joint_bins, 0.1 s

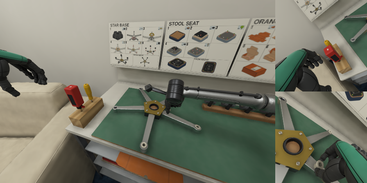R joints 108 46 -98 114 52 -90 97, 555 -166 84, 4 -4 -100, 88 -47 6, 5, tips 15 32 124, 16 59 125, 6 46 63, -10 43 56, -22 42 51. L joints 134 88 -88 113 96 -85 15, 461 365 283, -1 0 -100, -98 20 1, 62, tips 15 -8 124, 21 -85 126, 4 -85 125, -12 -86 122, -27 -88 109. Torso joints 172. Base. Head 0 20. Camera 191 0 435, 84 0 -54, 0 -100 0

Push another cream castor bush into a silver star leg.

130 114 126 120 130 131 126 0 128 128 128 128 128 128 128 128 128 128 128 128 128 128 128 128 128 128 128 128 128 128 164 128 128 128 128 128 128 128 128 128 128 128 128 128 128 128 128 128 128 128 128 128
